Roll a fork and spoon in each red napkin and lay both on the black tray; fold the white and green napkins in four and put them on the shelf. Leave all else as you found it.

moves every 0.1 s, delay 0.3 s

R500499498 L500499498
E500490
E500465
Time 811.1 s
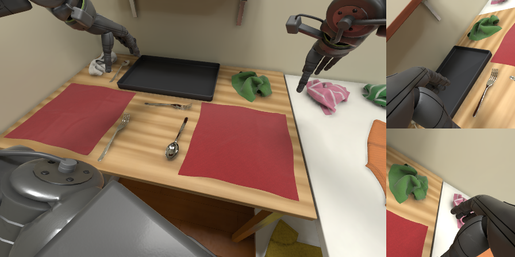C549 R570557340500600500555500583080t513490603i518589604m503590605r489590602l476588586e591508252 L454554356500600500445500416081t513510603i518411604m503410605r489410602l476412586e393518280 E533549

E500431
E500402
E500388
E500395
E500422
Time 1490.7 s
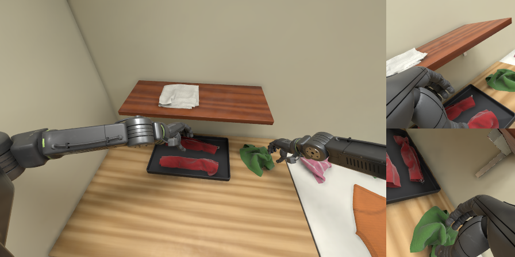C545 R585640351500600501467499594034t513517604i518563605m503564605r489564602l476565592e619559269 L495611346541591502466517408050t513492604i518430606m503430605r490429602l477428592e399568295 E506545

hold
hold
L500499500
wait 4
R499503498 L499503498
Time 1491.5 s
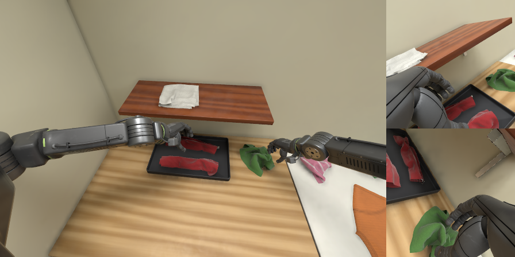C545 R585640351500600501467499594035t513516604i518563605m503564605r489564602l476565592e619559269 L495611346540591502466517408050t513492604i518430606m503430605r490429602l477428592e399568296 E506545

R499509498e499510502 L499509498e501508501
R499517499e499519502 L499518499e501516501
R499525499e499526502 L500525499e501524501
R500530499e498529503 L500531499e502529501
R500531499e498530503 L500531499e501530500
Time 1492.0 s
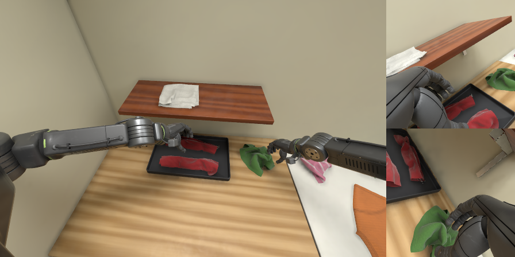C544 R585641351500600501467499594035t513516604i518563605m503564605r489564602l476565592e619559269 L495612346540591502466517408050t513492604i518430606m503430605r490429602l477428592e399568296 E506545

R500528499e498528502 L499528499e501528500
R499523499e499525502 L499523499e501524501
R499524498e499525502 L499524498e501525501
R499525498e499527501 L500525498e501526501
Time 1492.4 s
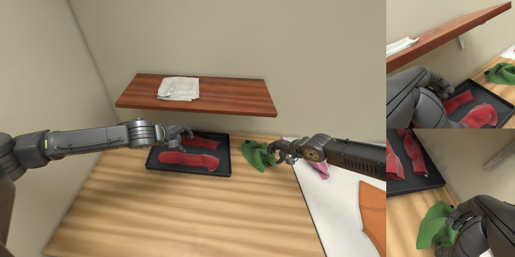C545 R585642351500600501467499594035t513516604i518563605m503564605r489564602l476565592e618560269 L495614346540591502466517407050t513492604i518430606m503430605r490429602l477428592e399569295 E506545

R499525499e499526502 L500525499e501526501
R499524499e499526502 L500525499e501526501
R499525499e499527502 L499526499e501527501
R499526499e499528501 L499527499e501528501
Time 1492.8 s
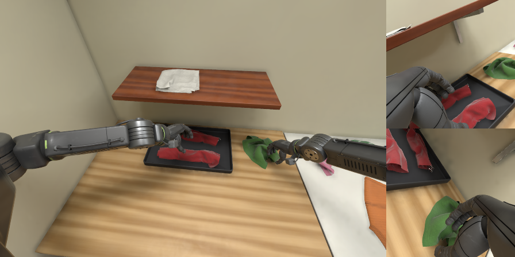C544 R585642351500600501467499594035t513516604i518563605m503564605r489564602l476565592e618559270 L495614346540591502466517408050t513492604i518430606m503430605r490429602l477428592e399568296 E506545

R499525499e500528501 L499525499e501527501
R499520499e500525500 L500520499e500523501
R499512499e500517500 L500512499e500516501
hold
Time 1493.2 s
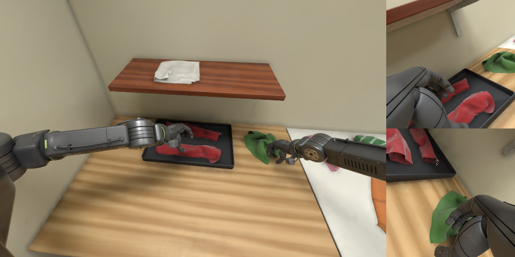C545 R585642351500600501467499594035t513516604i518563605m503564605r489564602l476565592e618560270 L495613346540591502466517407050t513492604i518430606m503430605r490429602l477428592e399568296 E506545

R500501498
hold
hold
hold
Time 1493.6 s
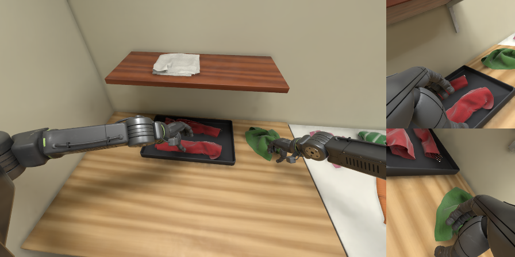C545 R585640351500600501467499594035t513516604i518563605m503564605r489564602l476565592e619559269 L495611346540591502466517408050t513492604i518430606m503430605r490429602l477428592e399568296 E506545

R498501505
R497502511500499500500
R496504519
R495505522500498500500
R496506521500498500500
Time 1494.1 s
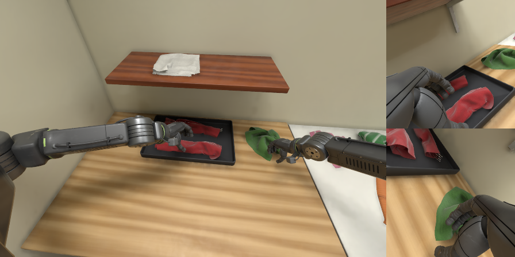C544 R585641352500600501467499594035t513516604i518563605m503564605r489564602l476565592e618560271 L495612346540591502466517408050t513492604i518430606m503430605r490429602l477428592e399568296 E506545

R497506516
R498508509
R499509504
R500511501
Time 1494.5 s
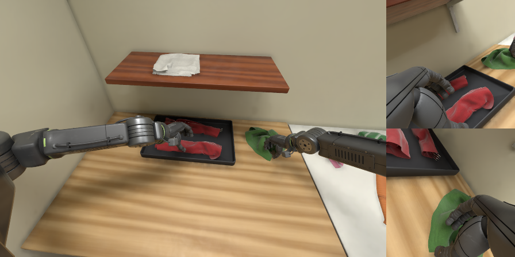C545 R584642359499600500465499594035t513516604i518563605m503564605r489564602l476565592e614561275 L495612346540591502466517407050t513492604i518430606m503430605r490429602l477428592e399568296 E506545

R500512501
R500512500
R500512500
R500510499
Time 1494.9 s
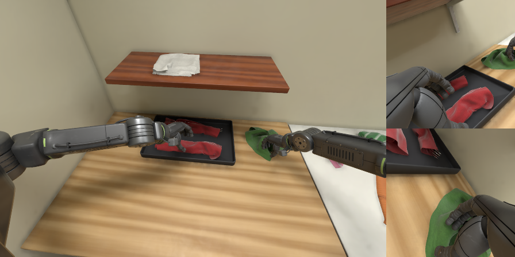C545 R583646361499600501465499594035t513516604i518563605m503564605r489564602l476565592e611565278 L495612346540591502466517408050t513492604i518430606m503430605r490429602l477428592e399568296 E506545

R499509499
hold
hold
hold
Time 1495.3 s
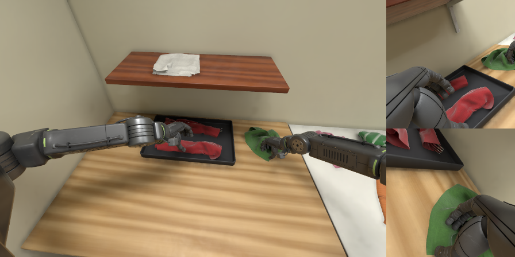C545 R584650362499600500465499594035t513516604i518563605m503564605r489564602l476565592e610567279 L495612346540591502466517408050t513492604i518430606m503430605r490429602l477428592e399568296 E506545

hold
R500501499
R500503499
R499505498
R499505498
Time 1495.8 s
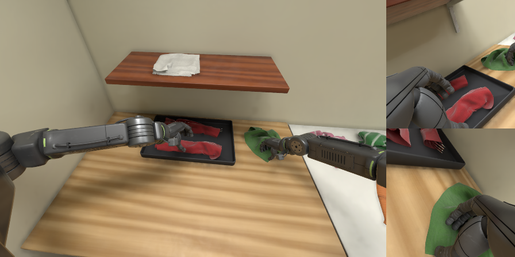C545 R584652362500600501465499594035t513516604i518563605m503564605r489564602l476565592e610568279 L495612346540591502466517408050t513492604i518430606m503430605r490429602l477428592e399568296 E506545

R500504498
R500503498
hold
hold
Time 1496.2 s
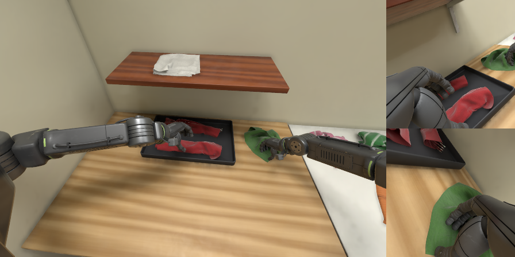C544 R584652363500600501465499594035t512515604i517563605m503564605r489564602l476565592e609569280 L495612346541591502466517408050t513492604i518430606m503430605r490429602l477428592e400568296 E506545

Rm501499500
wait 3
Rt500500501m500500501
Rt500502500i500499500m499500500r500497500l500497500
Rt501512498i500494499m500497499r500494500l500494500
R501502497t502522495i500489498m500494499r500494500
R501502497t503529490i500485496m500492498
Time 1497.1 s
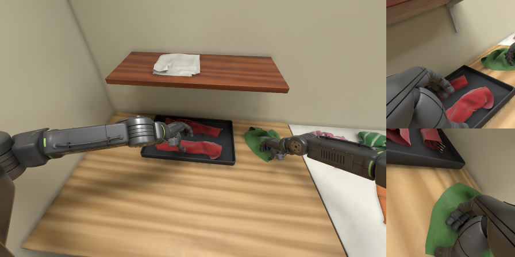C544 R584652362500600501465499594034t512516605i517563605m504563605r489563602l476564592e610569280 L495612346541591502466517408050t513492604i518430606m503430605r490429602l477428592e399568296 E506545

R501502496t502523491i500487496m500492498r500496500l501496500
Rt499486504i500505502m500501501r500501500l501500500
R500501495t498482507m500502502r500499500l500499500
R501501495t499491505i500503502r500496500l500496500
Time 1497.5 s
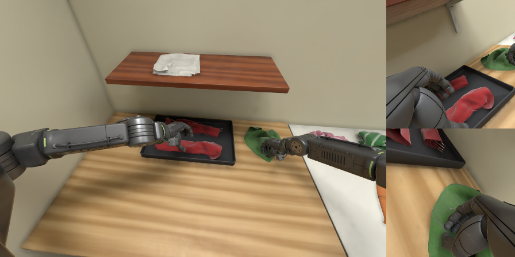C545 R584652361500600501465499594000t514541597i518550602m504555603r489557602l477559592e610569279 L495612346540591502466517407050t513492604i518430606m503430605r490429602l477428592e399568296 E506545

R501502495t501512496i500496499m500498500
R501503495t503523490i500488496m500494498
R501503495t503522490i499488496m500493498r500498500l500498500
R501502494t502514493r500498500l500498500
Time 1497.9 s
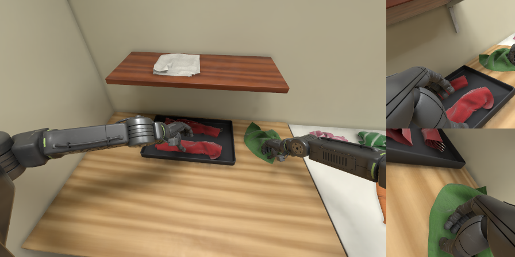C544 R584652361500600501465499594010t513532602i518553604m504556604r489553602l477555592e611569279 L495612346541591502466517408050t513492604i518430606m503430605r490429602l477428592e399568296 E506545

R501503494i499490497m500496500r500497500l500498500
R502502494500499499500t502508496i500490497m500497500l500497500
R502502495t499485507i501505502m500504503l500498500
R501503495t499487507i501501502m500499502r500498500l500498500
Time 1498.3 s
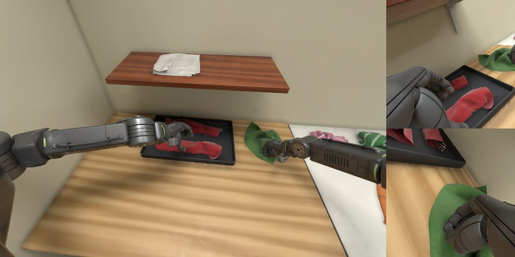C544 R585652360499600501465499594000t513545597i517549603m504550603r489551602l477553592e611568278 L495612346541591502466517408050t513492604i518430606m503430605r490429602l477428592e399568296 E506545

R501503495499500500500t500491506i500500502r500494500l500494500
Rt500499502i500499501m500497501
R501504495t500503500i500496500m500496500r500494500l500494500
Rt500504500i500495500m500495500r500494500l500494500
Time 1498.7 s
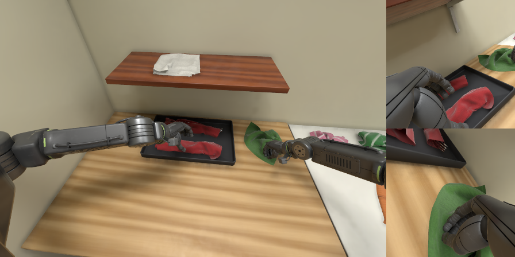C544 R585652359500600502464498593002t512534604i518550605m504549605r489548603l477549592e612568277 L495612346541591502466517408050t513492604i518430606m503430605r490429602l477428592e399568296 E506545

R500503496i500495500m500495500r500494500
Rt500503500m500495500
Rt500504500i500501500m500495500
Ri500500499
